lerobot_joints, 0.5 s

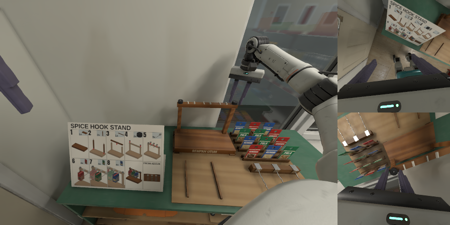R joints 92 70 -72 55 -101 107 -134, 445 -626 1062, 1 0 -100, 89 46 0, 35. L joints 149 25 -118 81 140 -101 47, 414 151 1279, 0 0 -100, 0 -100 0, 128. Torso joints 400. Base. Head -30 36. Camera 146 -44 1385, 70 -41 -59, -50 -87 0
{"right_j1.pos": 92.3, "right_j2.pos": 70.0, "right_j3.pos": -71.7, "right_j4.pos": 55.3, "right_j5.pos": -101.3, "right_j6.pos": 106.9, "right_j7.pos": -133.6, "right_grip.pos": 28, "left_j1.pos": 148.9, "left_j2.pos": 25.1, "left_j3.pos": -118.5, "left_j4.pos": 81.4, "left_j5.pos": 140.3, "left_j6.pos": -100.9, "left_j7.pos": 47.5, "left_grip.pos": 100, "t1.pos": 399.8, "forward.pos": 0.0, "left.pos": 0.0, "turn_left.pos": 0.0, "pan.pos": -30.1, "tilt.pos": 36.0}

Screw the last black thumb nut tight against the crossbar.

{"right_j1.pos": 91.7, "right_j2.pos": 69.7, "right_j3.pos": -70.6, "right_j4.pos": 55.4, "right_j5.pos": -102.2, "right_j6.pos": 107.4, "right_j7.pos": -121.6, "right_grip.pos": 10, "left_j1.pos": 148.8, "left_j2.pos": 25.1, "left_j3.pos": -118.5, "left_j4.pos": 81.4, "left_j5.pos": 140.3, "left_j6.pos": -100.8, "left_j7.pos": 47.4, "left_grip.pos": 100, "t1.pos": 399.8, "forward.pos": -0.2, "left.pos": 0.0, "turn_left.pos": 0.0, "pan.pos": -29.9, "tilt.pos": 36.0}
